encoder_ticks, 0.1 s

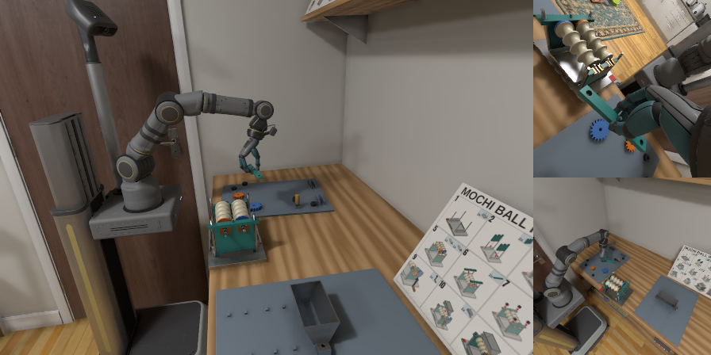R joints 25 34 33 73 159 -100 -3, 482 -54 1004, 26 2 -97, -95 -19 -26, 13, tips 14 27 104, 21 52 106, 6 52 105. Torso joints 522. Base. Camera 405 -1125 1391, 11 92 -37, 99 -13 -5
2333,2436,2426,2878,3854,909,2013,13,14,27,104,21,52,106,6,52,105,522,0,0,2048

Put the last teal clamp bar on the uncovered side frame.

2374,2418,2399,2889,3922,890,2122,1,17,46,97,18,40,102,5,44,101,522,0,0,2048
